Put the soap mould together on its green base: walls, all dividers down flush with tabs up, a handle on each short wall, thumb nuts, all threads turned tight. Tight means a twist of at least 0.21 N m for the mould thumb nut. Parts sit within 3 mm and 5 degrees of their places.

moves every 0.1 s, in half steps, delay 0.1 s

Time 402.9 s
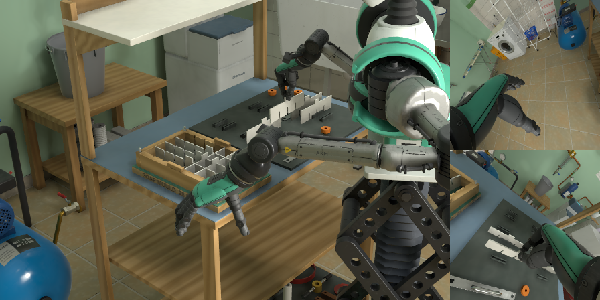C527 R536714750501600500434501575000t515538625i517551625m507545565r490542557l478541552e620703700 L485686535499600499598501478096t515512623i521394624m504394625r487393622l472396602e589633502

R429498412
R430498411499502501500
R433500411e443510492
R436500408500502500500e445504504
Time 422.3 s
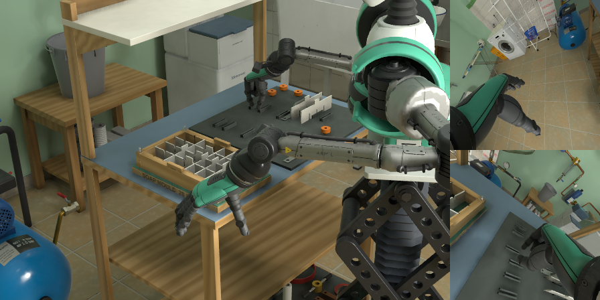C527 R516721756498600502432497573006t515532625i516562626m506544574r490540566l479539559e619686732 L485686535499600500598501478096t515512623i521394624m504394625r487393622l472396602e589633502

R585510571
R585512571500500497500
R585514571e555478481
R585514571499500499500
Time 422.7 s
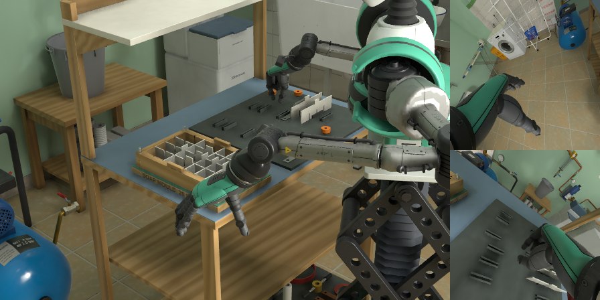C527 R534723770499600501431498573006t515532625i516562626m506544574r490540566l479539559e633682727 L485686535499600500598501478096t515512623i521394624m504394625r487393622l472396602e589633502

R585516571
R585516571500502497500
R584516569
R582516568
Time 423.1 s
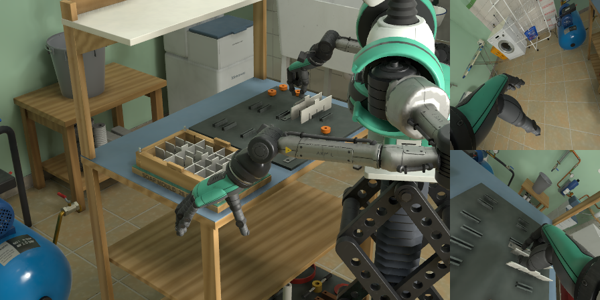C527 R552726785500600501431500573006t515532625i516562626m506544574r490540566l479539559e642678724 L485686535499600500598501478096t515512623i521394624m504394625r487393622l472396602e589633502

R575514561499500499500
R564514552
R543514537
R527512521
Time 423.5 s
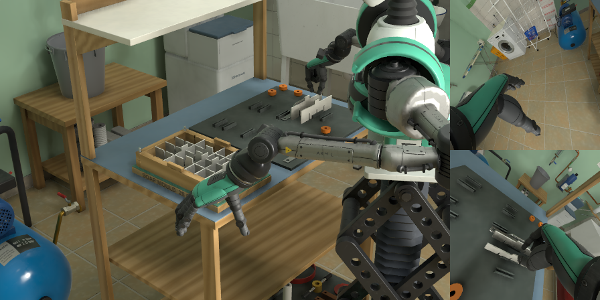C527 R568729797501600500432501573006t515532625i516562626m506544574r490540566l479539559e645675723 L485686535499600500598501478096t515512623i521394624m504394625r487393622l472396602e589633502

R511508508e504494501
hold
hold
hold
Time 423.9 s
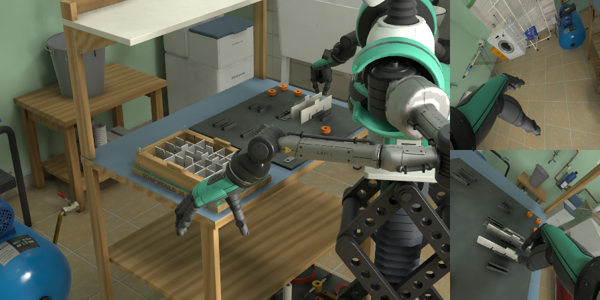C527 R571731800501600500432501573006t515532625i516562626m506544574r490540566l479539559e646675723 L485686535499600500598501478096t515512623i521394624m504394625r487393622l472396602e589633502

hold
R499512499
R497524500501500499500
R499532501
R500532500
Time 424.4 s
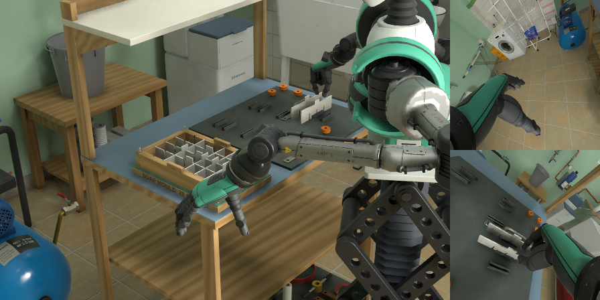C527 R571734800502600500432501573006t515532625i516562626m506544574r490540566l479539559e645675723 L485686535499600500598501478096t515512623i521394624m504394625r487393622l472396602e589633502

R500532500
R500526500
R500516500
hold
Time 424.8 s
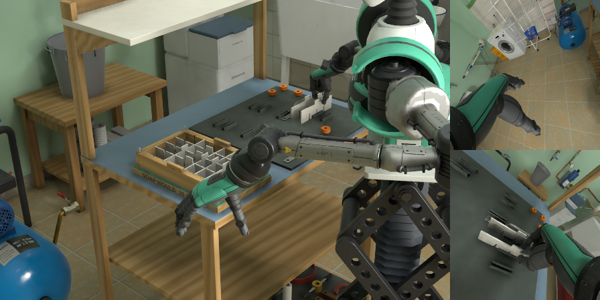C527 R571740800502600500432501573006t515532625i516562626m506544574r490540566l479539559e644677723 L485686535499600500598501478096t515512623i521394624m504394625r487393622l472396602e589633502

hold
hold
Rt500506500i500493500
hold
Rt500506499i501492499
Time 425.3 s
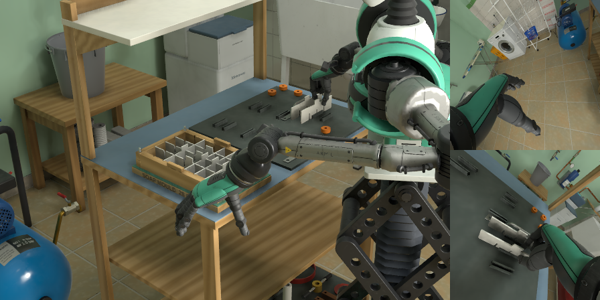C527 R571741800502600501432501573004t515533625i515560626m506544574r490540566l479539559e644677722 L485686535499600500598501478096t515512623i521394624m504394625r487393622l472396602e589633502

Rt500506500i501494499
R500494500t500505500
R500482500t501503499i501496499
R500468500t501506497i501491497m500500497r500500497l500500498
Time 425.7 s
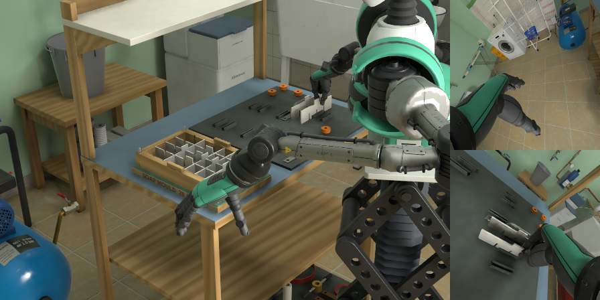C527 R571740800502600501432501573000t515539625i516554626m506544574r490540566l479539559e644677722 L485686535499600500598501478096t515512623i521394624m504394625r487393622l472396602e589633502

R500456500
R501456499t501509497i502491497m500500497r500500497l501500497
R500462500m500500497r500500497
R500474500m500500497r500500497l501500498
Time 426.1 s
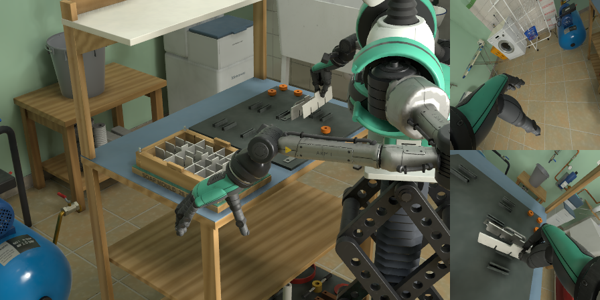C527 R571733800502600501432501573000t515539624i517552626m506544571r490540563l479539557e646675723 L485686535499600500598501478096t515512623i521394624m504394625r487393622l472396602e589633502

Ri501491497m500500497r500500497l500500498
hold
Rm500500497r499501498l500501498
hold
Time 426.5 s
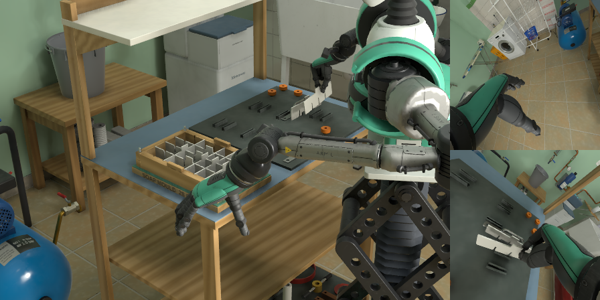C527 R571730800502600501432501573000t515539624i517552626m506544568r491540560l479539554e646675723 L485686535499600500598501478096t515512623i521394624m504394625r487393622l472396602e589633502

R500488500
R500466500m500501499r500501499l500501499
R496448496
R489440489
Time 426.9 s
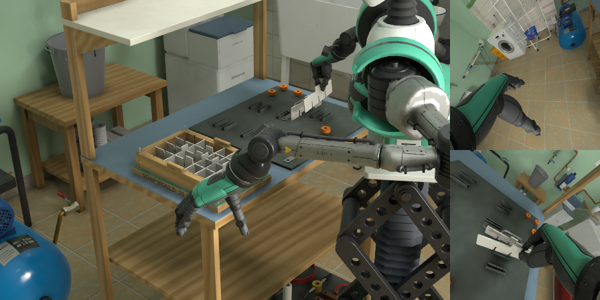C527 R571727800502600501432501573000t515539624i517552626m506544565r490541558l479541553e646674723 L485686535499600500598501478096t515512623i521394624m504394625r487393622l472396602e589633502

R477450477499500501500e506486506
R463470463
R448486448497500503500
R432494435497502503500
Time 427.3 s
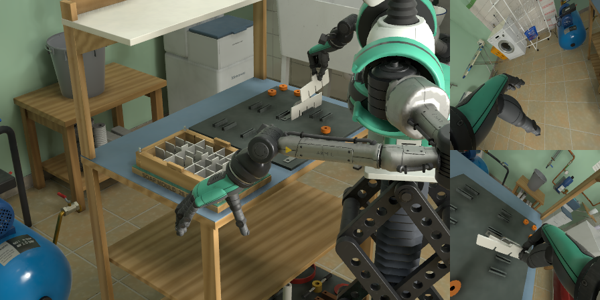C527 R567717796501600501432500573000t515539624i517552626m506545565r490541558l478541552e647672724 L485686535499600500598501478096t515512623i521394624m504394625r487393622l472396602e589633502

R421496427499502504500
R418498424499502504500
R419498422499502504500
R419498422497502506500
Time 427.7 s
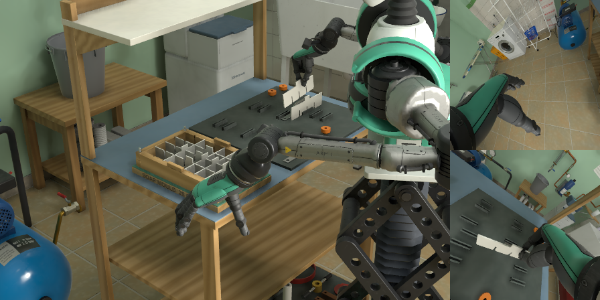C527 R551716781498600499433499574000t515539624i517552626m506545565r490541558l478541552e644675725 L485686535499600500598501478096t515512623i521394624m504394625r487393622l472396602e589633502

R418498421e462508527
R418496424499500504500
R418496424499500504500
R418498424497502506500
